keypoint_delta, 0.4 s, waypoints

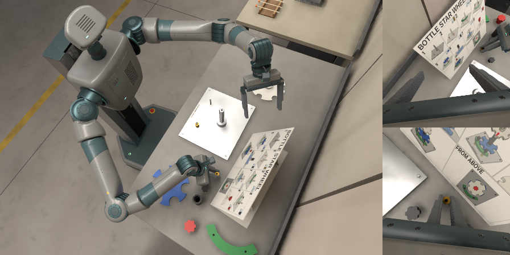R -14 1182 264, 45 89 6, 12 0 -99, 19. L 189 921 465, 10 87 -48, -98 0 -21, 128. Base. Camera 1204, -11 91 40, 99 12 0

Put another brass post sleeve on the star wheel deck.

R499483501503501483499501521 L500500499500500500500500501
